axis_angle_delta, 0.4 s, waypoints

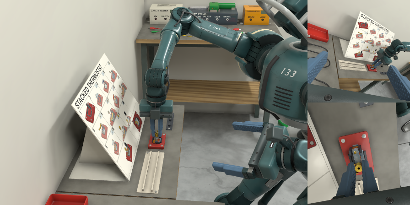R 463 -157 46, 0 1 -100, -93 36 0, 13. L 414 292 269, 60 -77 -23, -67 -64 37, 110. Base. Camera 757 943 754, -22 -86 -46, -96 26 -2

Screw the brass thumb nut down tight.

right position: 0.0 0.0 0.1; rotation: 0.02 0.09 1.00 0.2; gripper: 2.8
left position: -0.1 0.0 0.0; rotation: -0.73 -0.65 0.22 0.6
base: 0.0 0.0 0.0
